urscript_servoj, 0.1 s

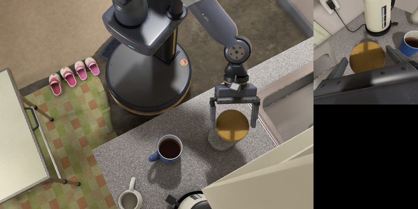R joints -79 39 69 -50 40 -110, 292 618 185, 60 49 -64, 63 -77 -1, 110. Torso joints 515. Camera 591 581 992, -25 -22 -94, -61 79 -2
servoj([-1.3775, 0.6824, 1.2068, -0.8658, 0.6984, -1.9191])
rq_move(0)
set_torso([0.515])

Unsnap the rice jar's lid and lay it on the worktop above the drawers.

servoj([-1.3766, 0.6804, 1.2090, -0.8612, 0.6920, -1.9292])
rq_move(93)
